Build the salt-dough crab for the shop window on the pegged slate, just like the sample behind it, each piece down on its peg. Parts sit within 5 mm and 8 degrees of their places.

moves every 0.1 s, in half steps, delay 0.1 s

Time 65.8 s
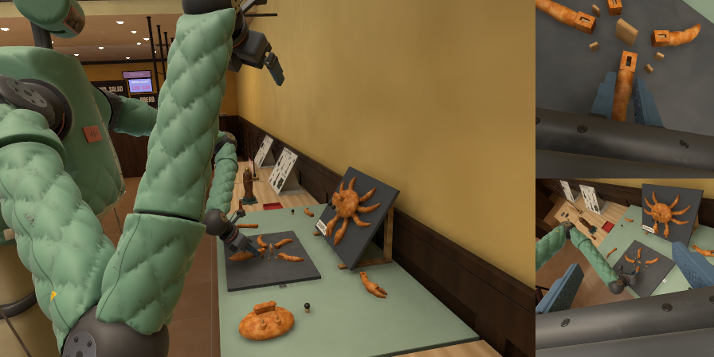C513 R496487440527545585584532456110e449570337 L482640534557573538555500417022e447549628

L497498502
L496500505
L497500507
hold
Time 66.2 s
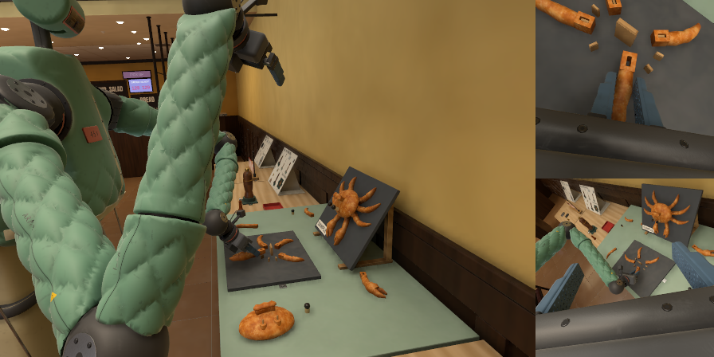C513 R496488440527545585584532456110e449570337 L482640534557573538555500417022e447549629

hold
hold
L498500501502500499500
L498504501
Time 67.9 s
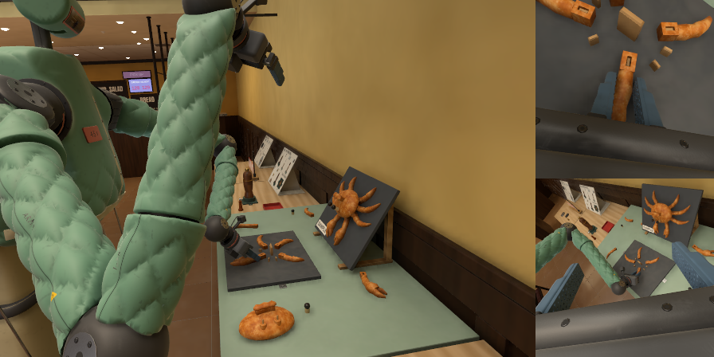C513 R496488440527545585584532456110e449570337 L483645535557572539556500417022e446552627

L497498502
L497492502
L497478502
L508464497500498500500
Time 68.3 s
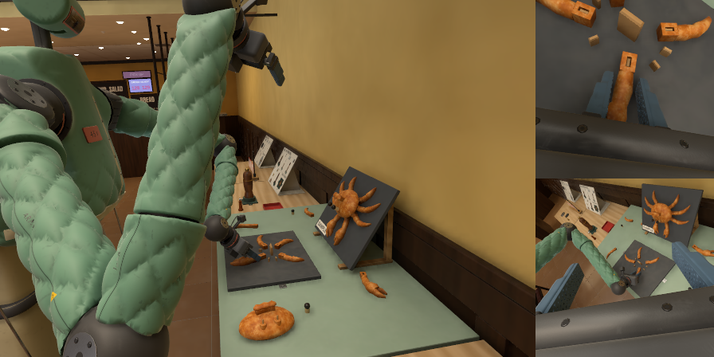C513 R496488440527545585584532456110e449570337 L483645535557573539556500417029e446552628

L523452488500494500500e523476488
L544456476498488501500
L569470465498482501500
L584486459500478503500
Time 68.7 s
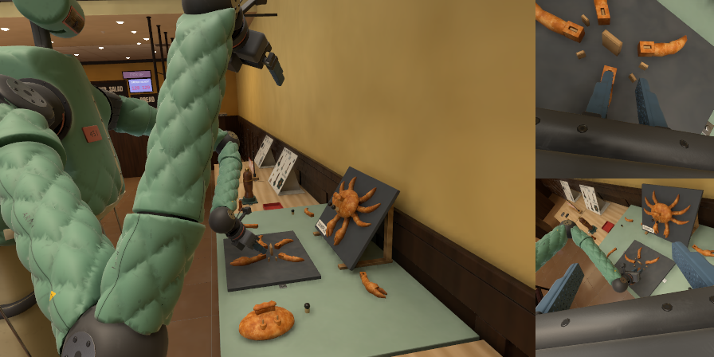C513 R496487440527545585584532456110e448570337 L490636531554573542561500421029e450548625

L587492457498474501500
L586496458497472502500
L584496456497472502500
L586496458497472502500e542516418
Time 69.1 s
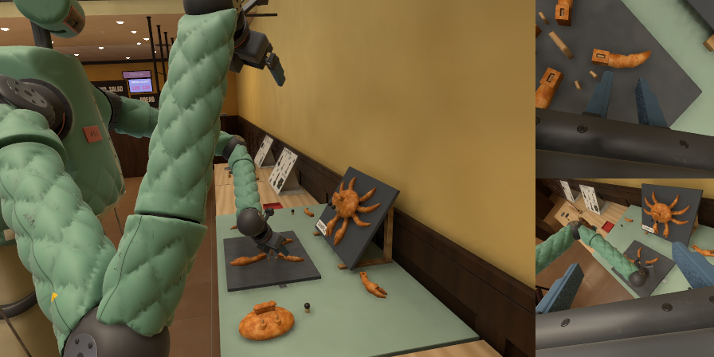C513 R496488440527545585584532456110e449570337 L510635522543575550575501434029e459551612

L586496458496470501500e541514416
L587496457496470501500
L584498456497470500500
L586496458497470500500
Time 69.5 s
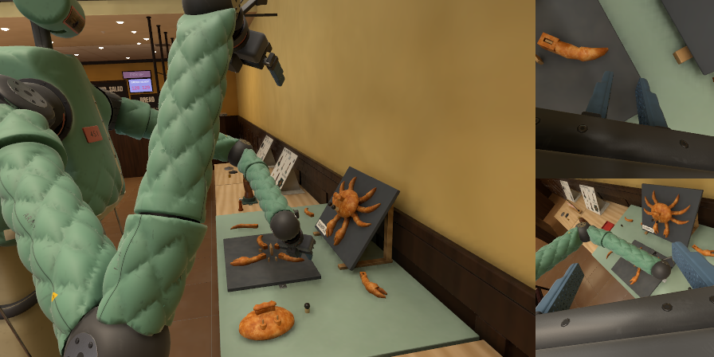C513 R496488440527545585584532456110e449569337 L528635512530577557588501453029e467554595

L587496457496470501500
L587496457496472501500
L587496457497472500500
L586496458496474498500
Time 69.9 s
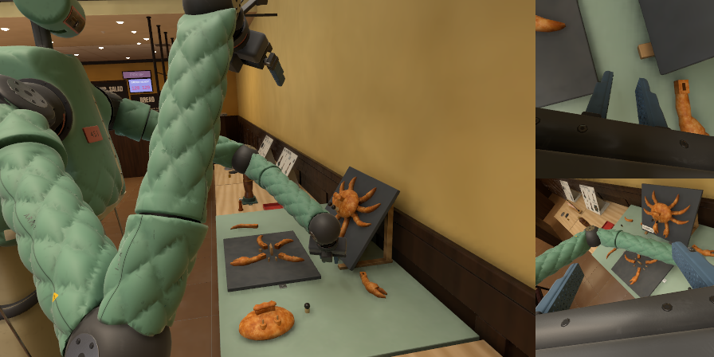C513 R496488440527545585584532456110e449569337 L548635502516578560596501474029e473557575

L586496458496476498500
L578496461497480500500e522488363
L563496467499486498500e516484372
L548494478498492497500
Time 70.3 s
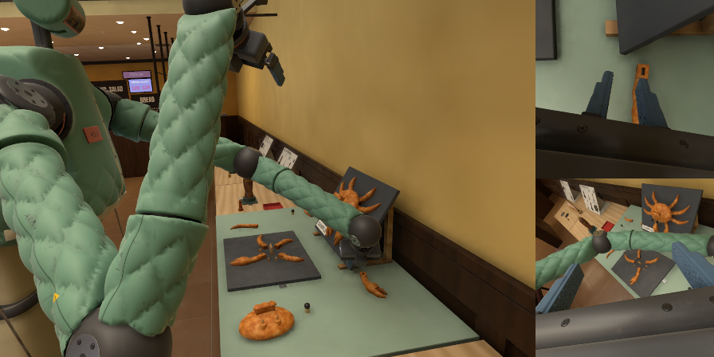C513 R496488440527545585584532456110e449569337 L566635493504579561600501491029e478556551

L529496489498496497500
L513496498
hold
hold
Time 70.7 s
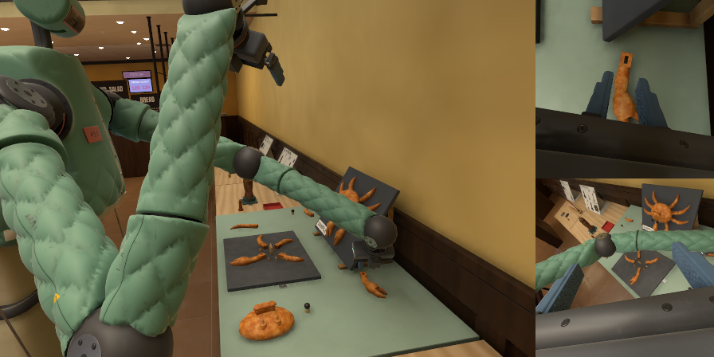C513 R496488440527545585584532456110e449569338 L572635490503580560600500495029e479554540

hold
L498498501
hold
L496496501500498500500
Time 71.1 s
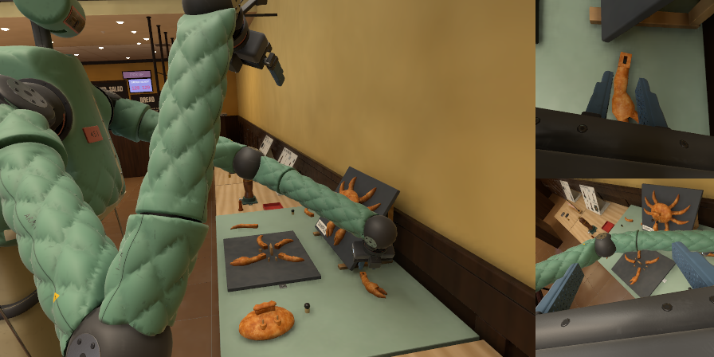C513 R496488440527545585584532456110e449569338 L572635490503580560600500494029e479554539

hold
L497496502500500500500
L499500508
L498506518
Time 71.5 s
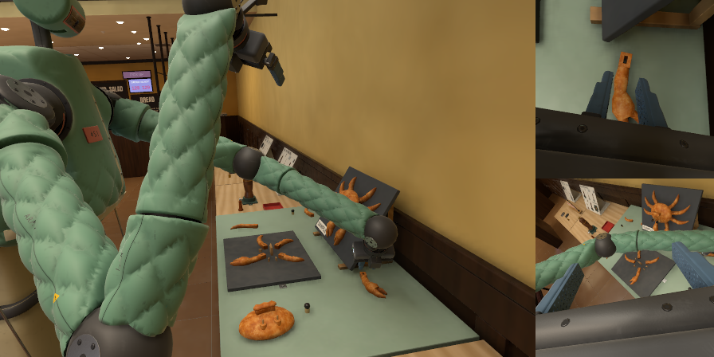C513 R496488440527545585584532456110e449569338 L572635490503580560600500495029e479554539

L498522524
L499542523
L498548514
L496544508
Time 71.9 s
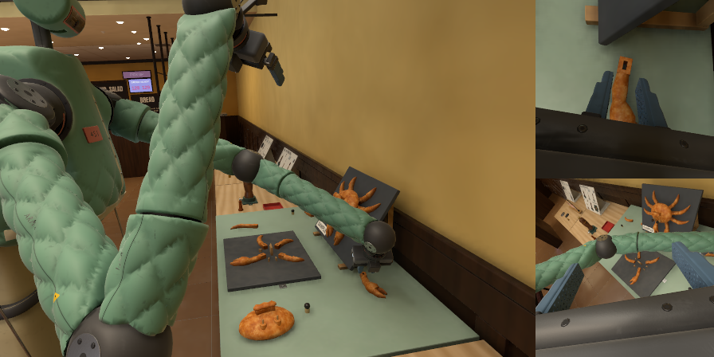C513 R496488440527545585584532456110e449569338 L572642494503580560600500495029e478557540

L495534504
L496520501
L497508502
hold
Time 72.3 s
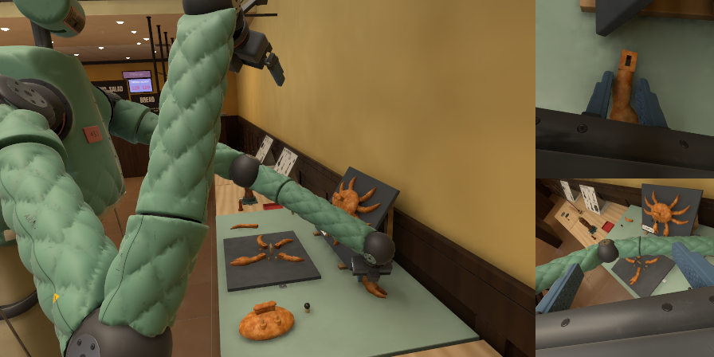C513 R496488440527545585584532456110e449569338 L572649494503580560600500495029e476560536

hold
hold
hold
L496496501500500500497
L496496501500500500497
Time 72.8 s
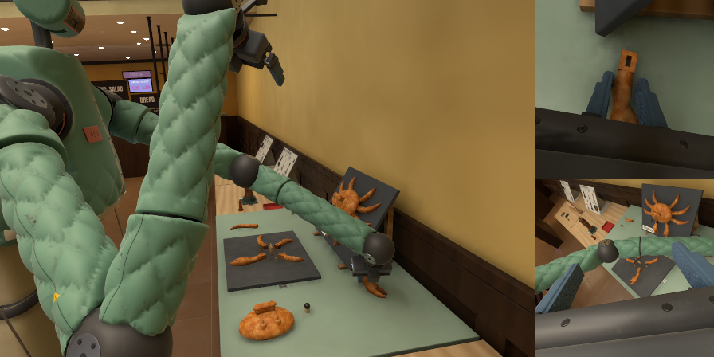C513 R496488440527545585584532456110e449569338 L572649495503580560600500495029e476560536

L497496502500500500497
hold
L495496504500500500497
hold
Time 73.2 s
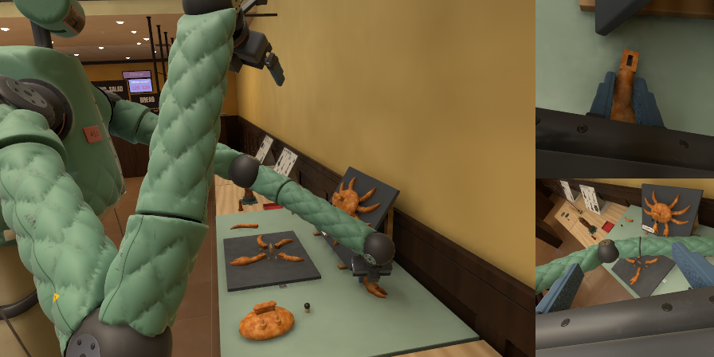C513 R496488440527545585584532456110e449569338 L572649495503580560600500495024e476560535

L497488502500500500497
L496474501499500498497
L493450500499506498497
L487426499500514500497e513470532
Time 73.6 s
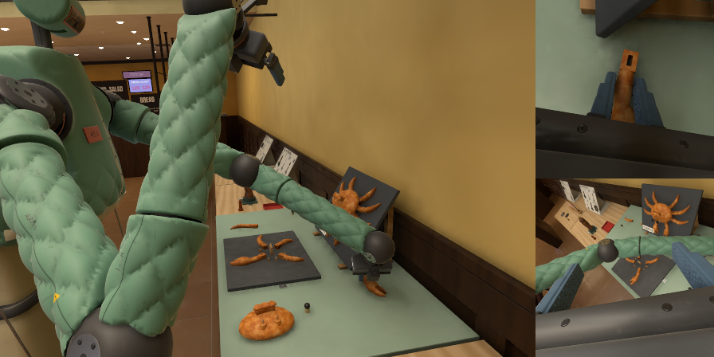C513 R496488440527545585584532456110e449569338 L572647495503580560600500495023e476560537

L466422495500524500497e514470557
L432440485498532501497e502484575
L405464487501538502497e492494582
L392482501501542502497
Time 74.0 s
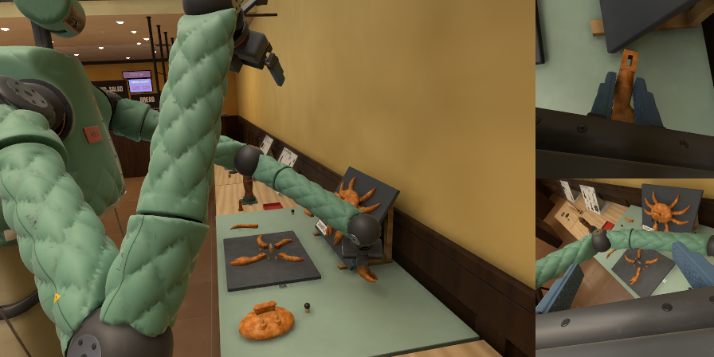C513 R496488440527545585584532456110e449569338 L565633493514580559598500478023e478554555

L391494520501546502497
L394500542498548501497
L402500559498550501497
L408500571501552502497
